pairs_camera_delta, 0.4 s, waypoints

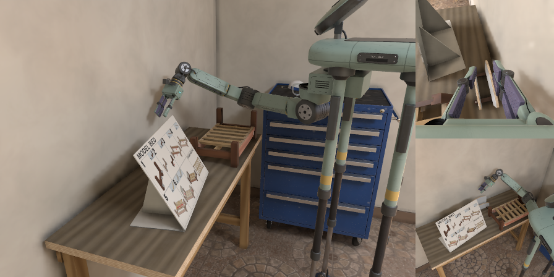R -215 -124 1521, -38 87 -31, -84 -18 51, 33. Base. Camera 660, -2 -93 -36

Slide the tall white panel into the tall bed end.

position x=-23 y=+68 z=+42 rotation rx=-3.0 ry=-12.2 rz=-2.8 | base forward=+0 left=+0 turn_left=+0.0
